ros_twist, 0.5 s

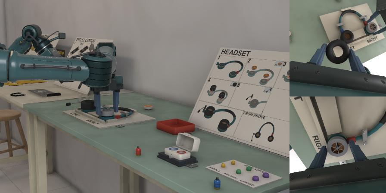R 542 -172 42, 1 -1 -100, 98 -22 1, 60. L 540 63 143, 42 -44 -79, -72 -70 0, 58. Camera -391 -1225 349, 72 67 -18, 68 -73 1

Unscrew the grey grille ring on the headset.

right_twist: {linear: {x: -0.001, y: 0.001, z: -0.001}, angular: {x: 0.01, y: -0.01, z: -1.97}}
right_gripper: {position: 0.059}
left_twist: {linear: {x: 0.000, y: 0.000, z: 0.000}, angular: {x: 0.00, y: 0.00, z: 0.00}}
left_gripper: {position: 0.049}
